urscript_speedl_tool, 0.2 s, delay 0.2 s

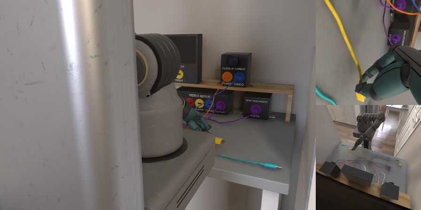R 145 325 752, 59 73 -34, 46 4 89, 1, tips 13 29 105, 14 47 106, 6 37 57. Base. Camera 363, -1 28 96, 100 3 0

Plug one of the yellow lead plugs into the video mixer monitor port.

speedl(in_tool([-0.053, 0.058, -0.038, -0.22, 0.08, -0.63]), a=5)
rq_move(254)
set_thumb([0.000, 0.000, 0.000])
set_index([0.000, 0.000, 0.000])
set_middle([0.000, 0.000, 0.000])
set_base([0.000, 0.000, 0.00])
